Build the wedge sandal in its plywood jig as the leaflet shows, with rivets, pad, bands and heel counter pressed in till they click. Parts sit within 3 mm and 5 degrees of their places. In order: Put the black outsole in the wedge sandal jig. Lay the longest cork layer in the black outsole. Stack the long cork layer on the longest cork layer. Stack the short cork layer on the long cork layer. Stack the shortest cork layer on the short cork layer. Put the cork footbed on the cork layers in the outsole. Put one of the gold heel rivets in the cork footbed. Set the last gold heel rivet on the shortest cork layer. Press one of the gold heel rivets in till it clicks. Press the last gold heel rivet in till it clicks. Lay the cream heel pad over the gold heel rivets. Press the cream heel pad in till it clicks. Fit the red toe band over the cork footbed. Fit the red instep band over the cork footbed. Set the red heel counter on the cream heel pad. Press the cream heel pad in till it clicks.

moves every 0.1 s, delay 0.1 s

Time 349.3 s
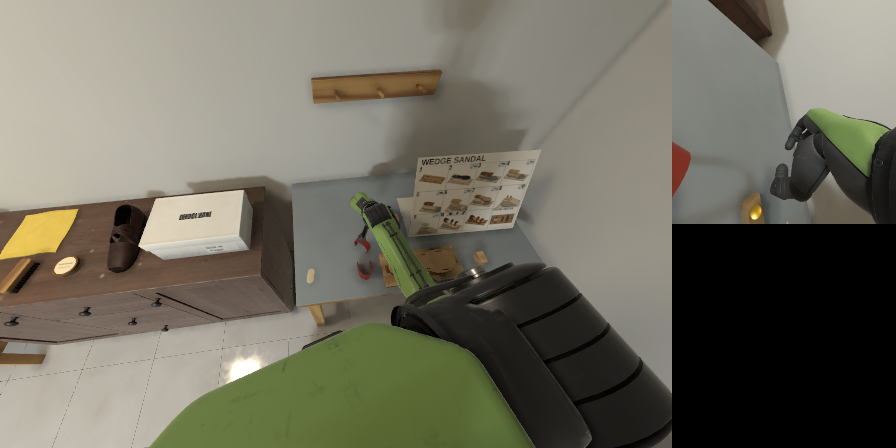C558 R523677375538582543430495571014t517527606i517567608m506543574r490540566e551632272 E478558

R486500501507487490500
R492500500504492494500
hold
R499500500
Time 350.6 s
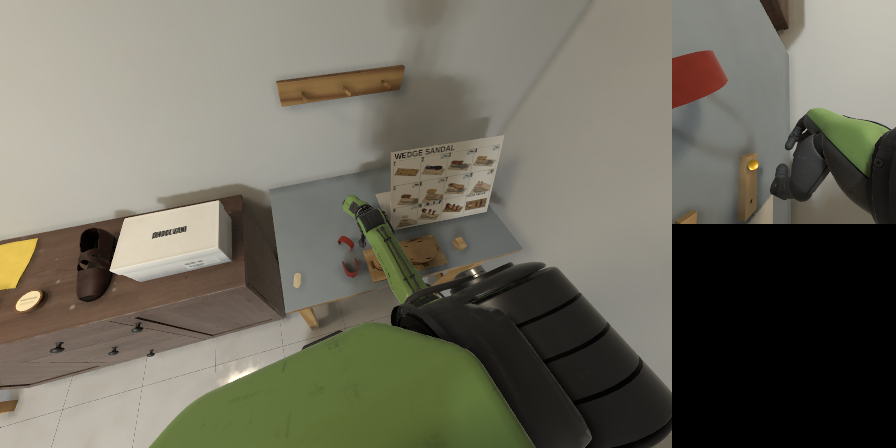C558 R518677376539573556419499558014t517527606i517567608m506543574r490540566e547634270 E478558

R498500501
hold
hold
hold
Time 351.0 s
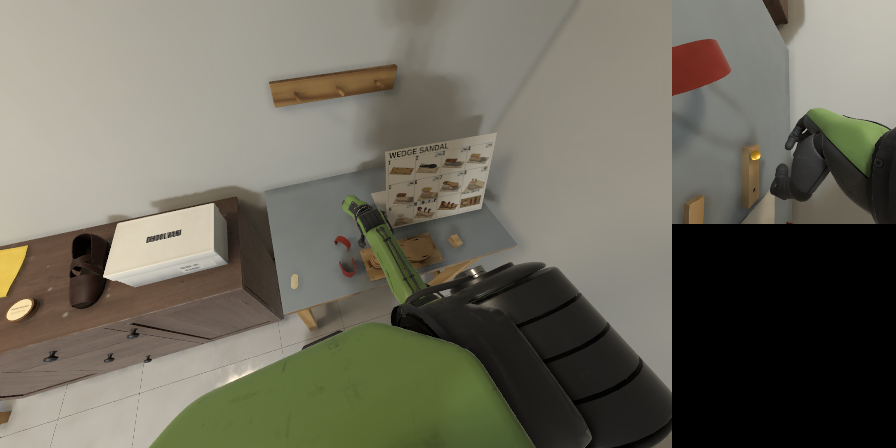C558 R518677376539573556418499558014t517527606i517567608m506543574r490540566e547634269 E478558

hold
hold
hold
R500514500502497499500
R500527500505495497500
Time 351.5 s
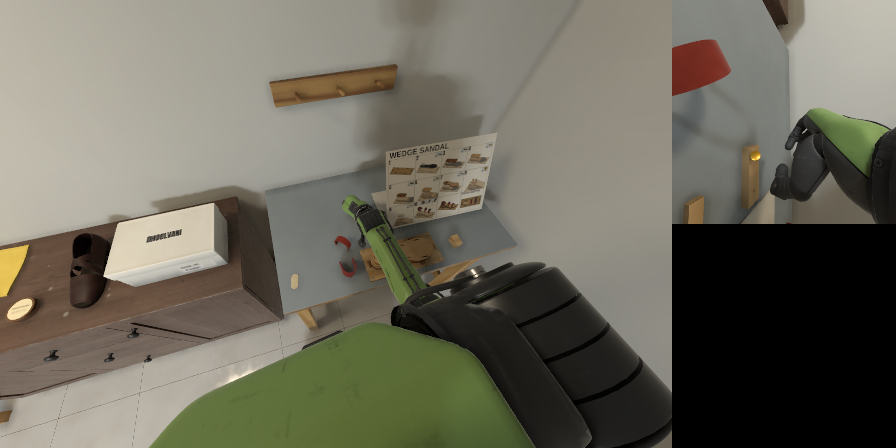C558 R518677376539573556419499558014t517527606i517567608m506543574r490540566e547634270 E478558

R500528499504495497500
R500520499503497498500
R500512499
R500507499
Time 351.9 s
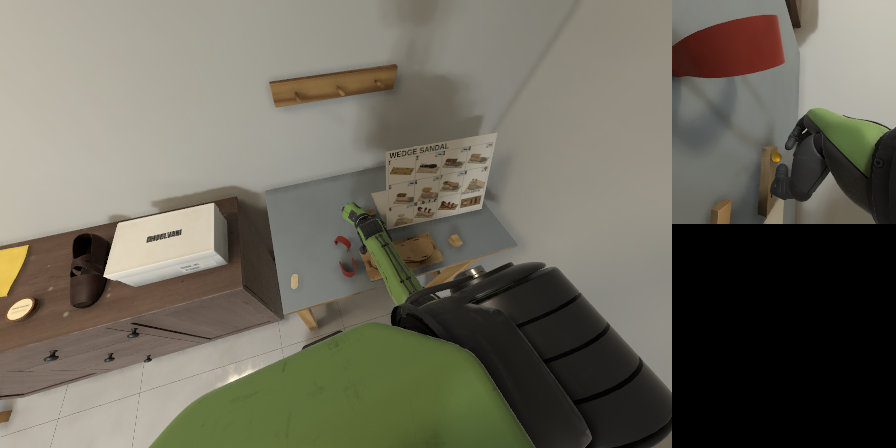C558 R518687376538568563415499553014t517527606i517567608m506543574r490540566e545634269 E478558

hold
hold
hold
hold
hold
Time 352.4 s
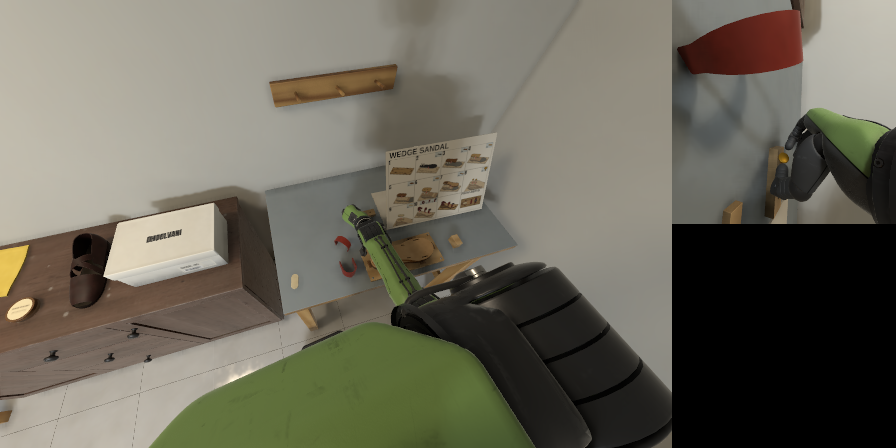C558 R518689376538568563415499553014t517527606i517567608m506543574r490540566e545634269 E478558

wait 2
Rt500505500i500495500
hold
Ri500495500
Ri500495500
Rt500501500i501495500
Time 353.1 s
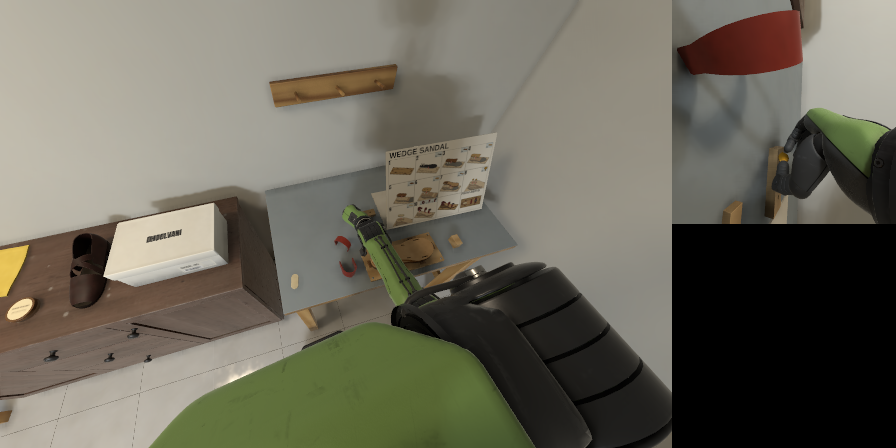C558 R518689376538568563415499553006t517531606i518562608m506543574r490540566e545634269 E478558

Rt500502500i501495500
Rt500503500i501495500
Rt500499500i500499500
R501500500t501502498i500498498m500500499r500500498
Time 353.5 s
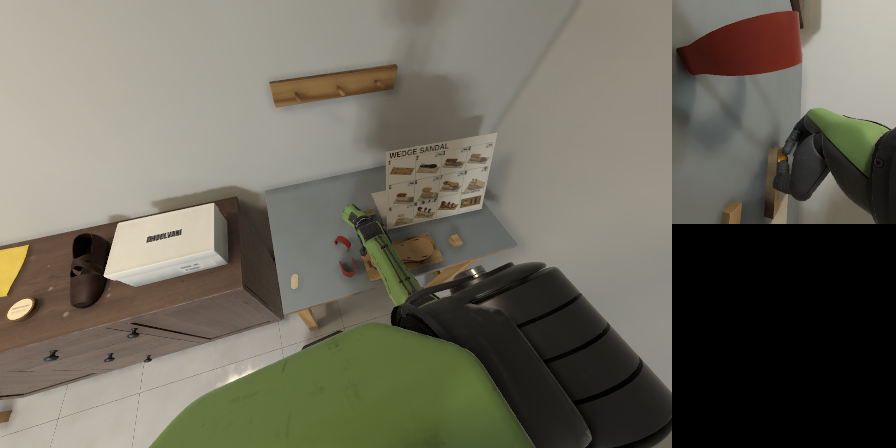C558 R518689376538568563415499552003t517532607i519558608m506543574r490540566e545634269 E478558

Rt501504498i500497498m500500497r500500497
Rt501505498
Rt500504498i501496499m500500497r500500497
Rm500500497r500500497
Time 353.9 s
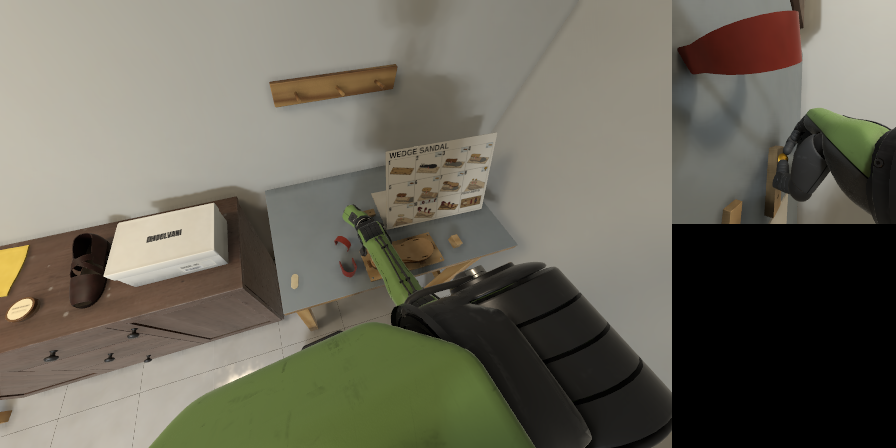C558 R519689376538568563415499553003t518533607i518558608m507543571r490540563e545634269 E478558

Rm500500497
Rm500500497r500501497
R500499500
R500497500m500500497r500501498
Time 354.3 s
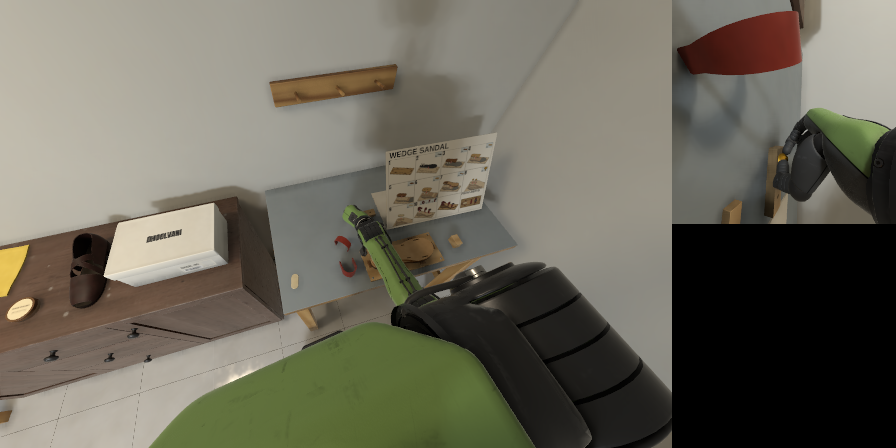C558 R519688376538568563415499553003t518533607i519558608m507543567r490541559e545634269 E478558

R500494500
R500491500
R500491500
R500493500
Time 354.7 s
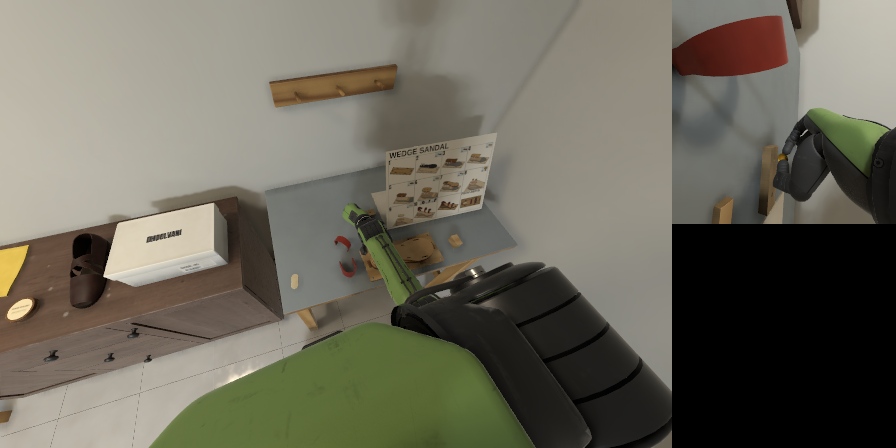C558 R519686376538568563415499553003t518533607i519558608m507543565r490542558e546634269 E478558

R500496500
R500498500
hold
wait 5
R500484500
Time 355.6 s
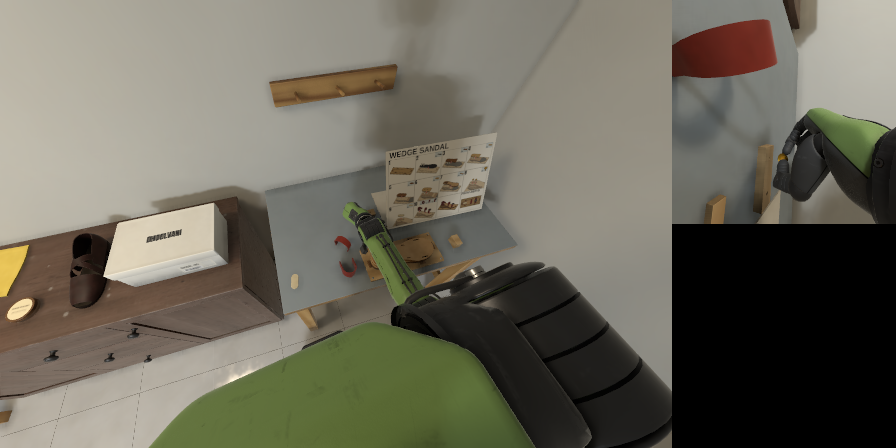C558 R519684376538568563415499553003t518533607i519558608m507543565r490542558e546634268 E478558

R500469501500501500500
R499463500
R499468499
R500480499501500499500
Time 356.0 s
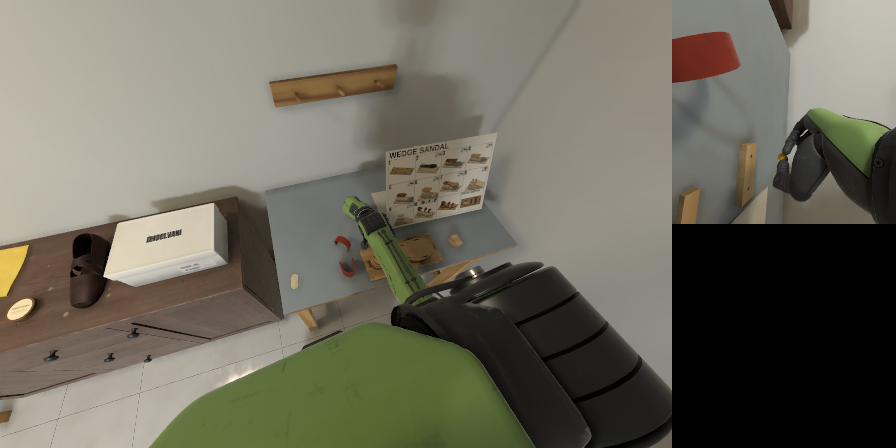C558 R519676376539568563415499553003t518533607i519558608m507543565r490542558e548634268 E478558

R501493500
R501499500500500500500
hold
R500500500
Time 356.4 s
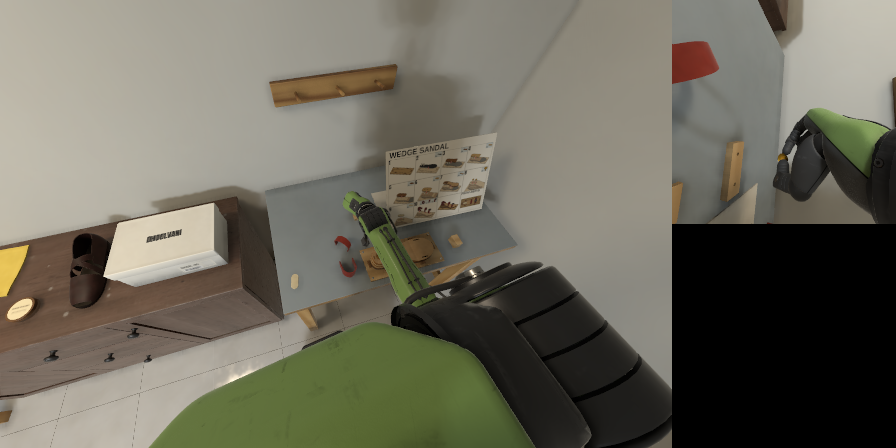C558 R519669376539567563416499554003t518533607i519558608m507543565r490542558e549634268 E478558

B500500510
B500500528
R499500501 B500500546
R498500501 B500500556
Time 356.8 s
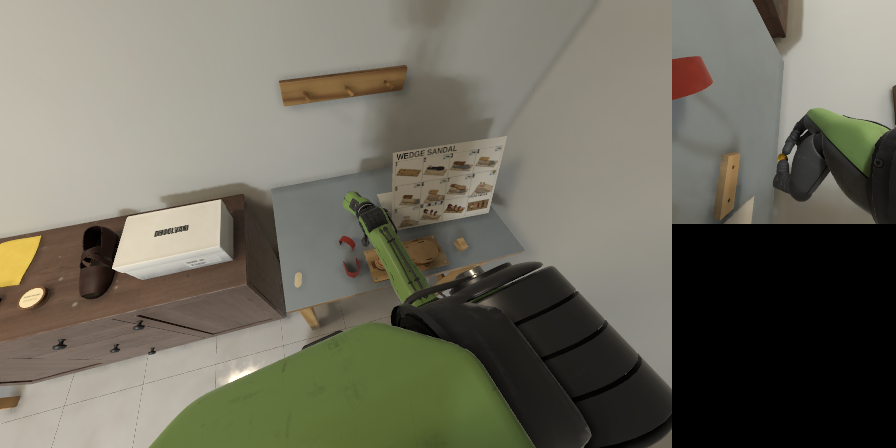C558 R518669376539567563416499554003t518533607i519558608m507543565r490542558e550634267 E478558

R498500501 B500500559
R499500500 B500500554
B500500541
B500500522
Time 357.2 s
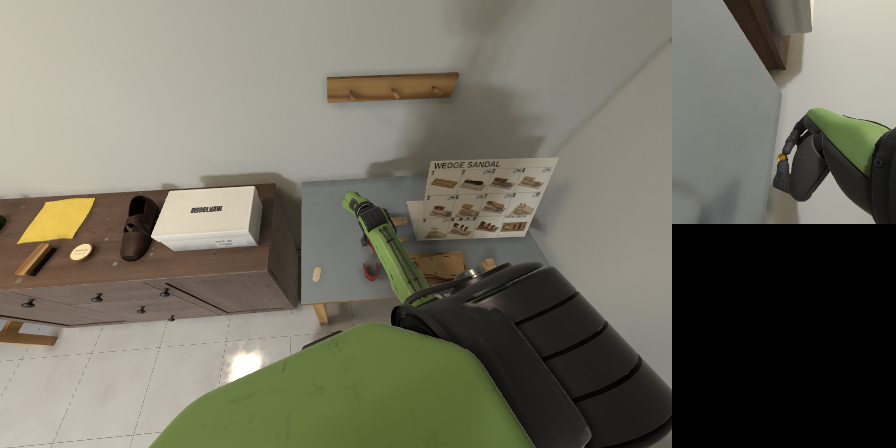C558 R518669376539567563416499554003t518533607i519558608m507543565r490542558e550634267 E478558

R501500499
R502500499
hold
hold
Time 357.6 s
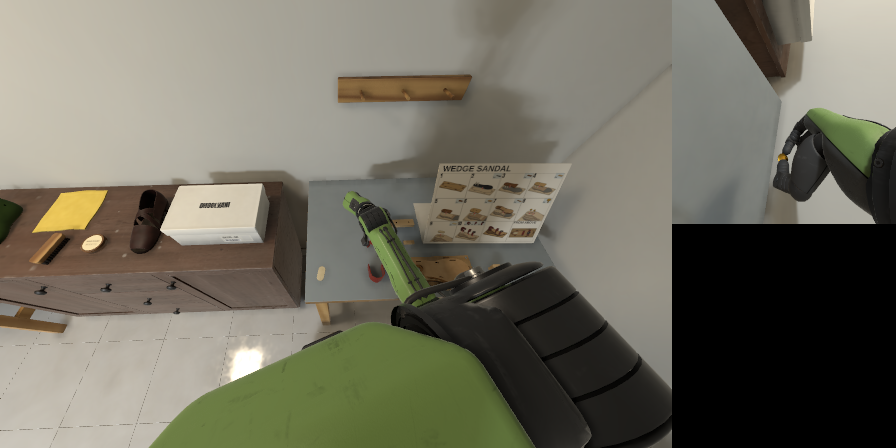C558 R519669376539567563416499554003t518533607i519558608m507543565r490542558e549634268 E478558

hold
R513501494499503502500
R529503488497507505500
R541503482496511508500
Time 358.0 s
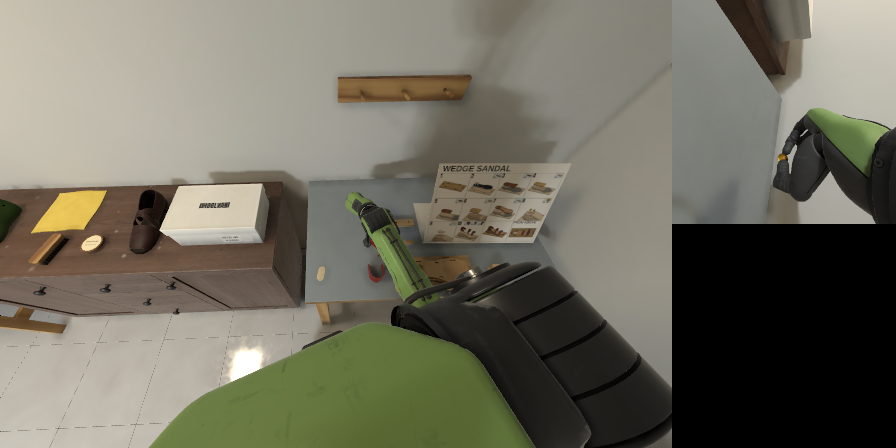C558 R523669374540568561417498556003t518533607i519558608m507543565r490542558e552633267 E478558

R546502479496513510500
R546500477496513510500
R542498477496512510500
R538498478496512511500
